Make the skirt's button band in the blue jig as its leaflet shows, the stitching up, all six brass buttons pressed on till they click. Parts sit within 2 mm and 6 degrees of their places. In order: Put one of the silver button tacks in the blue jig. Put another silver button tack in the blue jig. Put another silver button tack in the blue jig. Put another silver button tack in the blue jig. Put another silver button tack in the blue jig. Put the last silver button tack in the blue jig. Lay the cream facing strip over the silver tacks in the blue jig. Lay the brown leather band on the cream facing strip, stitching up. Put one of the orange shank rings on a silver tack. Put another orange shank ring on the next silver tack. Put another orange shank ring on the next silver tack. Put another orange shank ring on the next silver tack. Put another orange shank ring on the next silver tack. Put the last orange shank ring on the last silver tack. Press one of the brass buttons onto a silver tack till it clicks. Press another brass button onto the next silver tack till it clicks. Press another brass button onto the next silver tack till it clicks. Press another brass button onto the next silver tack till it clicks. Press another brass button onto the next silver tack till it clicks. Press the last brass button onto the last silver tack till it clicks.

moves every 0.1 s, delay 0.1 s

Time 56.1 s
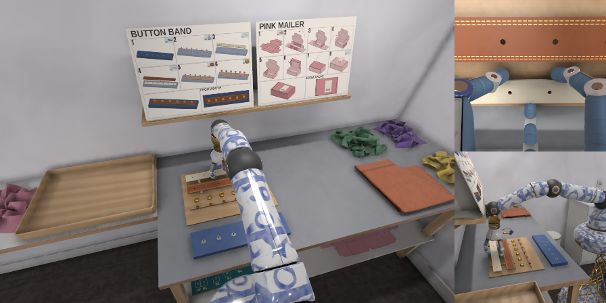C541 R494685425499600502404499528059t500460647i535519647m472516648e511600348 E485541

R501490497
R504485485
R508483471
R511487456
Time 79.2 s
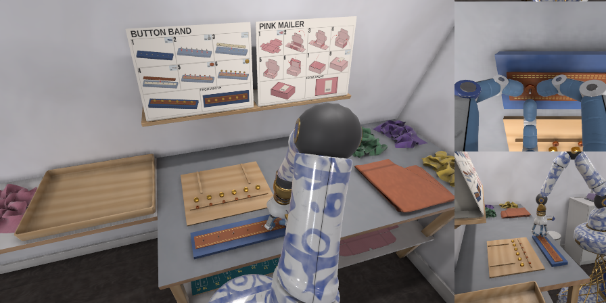C541 R546683359500600500404500527021t500482633i516509633m484509633e539552318 E485541

R481493527e485505509
R476497535
R473500538
R472500540
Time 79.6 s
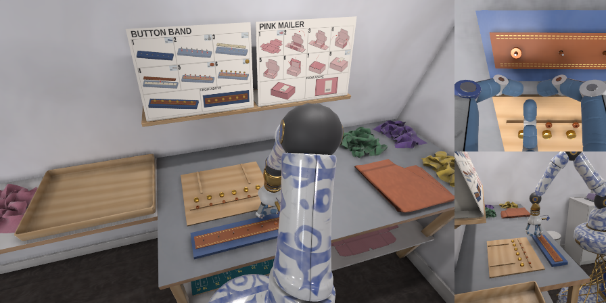C541 R538681371500600500404500527021t500482633i516509633m484509633e534553321 E485541

R474500538
R475500536
R479501531
R485501522
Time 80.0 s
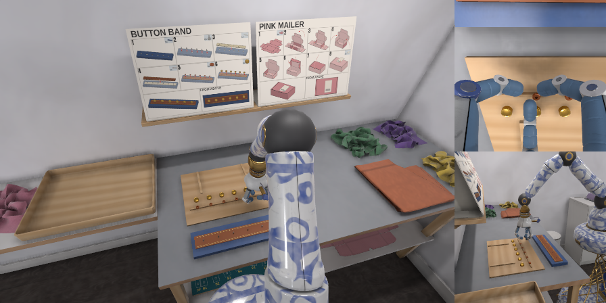C541 R526681387500600499404500527021t500482633i516509633m484509633e528560329 E485541

R491501513
hold
hold
hold
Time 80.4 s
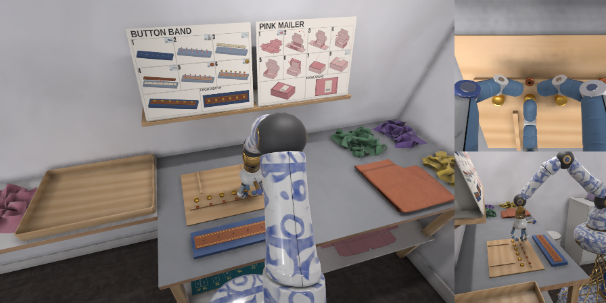C541 R523682392500600500404500527021t500482633i516509633m484509633e526564332 E485541

hold
R500505501
R501511501
R501513500
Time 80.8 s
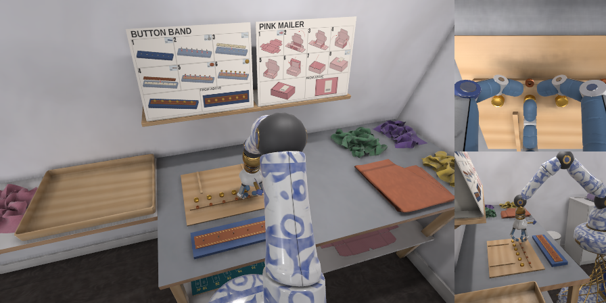C541 R523683392500600500404500527021t500482633i516509633m484509633e526564332 E485541

R501511500
R500508500
R500505500
hold
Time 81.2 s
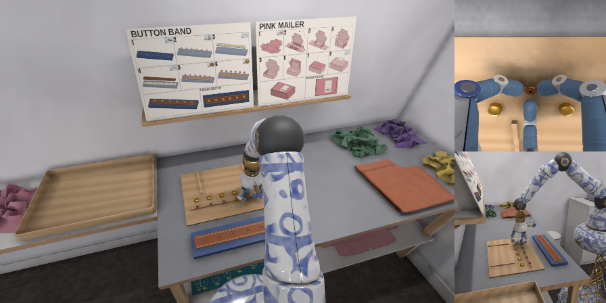C541 R523687392500600500404500527021t500482633i516509633m484509633e526567334 E485541

hold
R500500500
hold
Rt500504500i497498500m503499500
Rt500506500i495497500m505498500
Rm505497500
